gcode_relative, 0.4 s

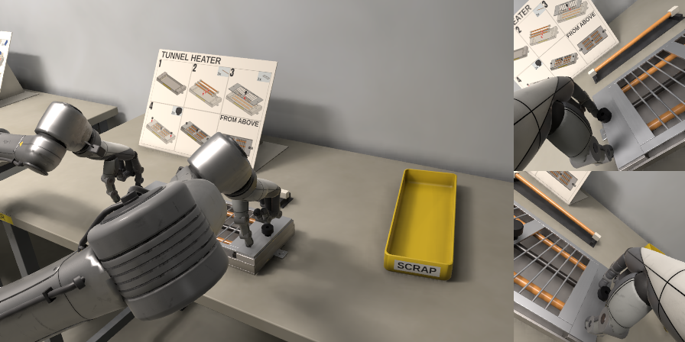R 599 -402 55, 0 0 -100, 100 -5 0, 31, tips 14 21 135, 15 89 136, 7 47 80, -11 43 71. L 617 -45 55, 0 0 -100, -100 5 0, 30, tips 14 -21 134, 16 -88 136, 7 -47 80, -11 -44 71. Base. Camera -92 -833 605, 76 46 -46, 49 -87 -6

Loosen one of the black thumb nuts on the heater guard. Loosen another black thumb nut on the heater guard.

T1 G91 G1 X-16.0 Y-3.9 Z0.5 A0.0 B0.0 C0.0 S23.5
T1 M100 (index) 0.4 -3.0 -0.1
T2 G91 G1 X-15.6 Y-3.9 Z0.5 A0.0 B0.0 C0.0 S23.0
T2 M100 (index) 0.0 4.3 -0.7
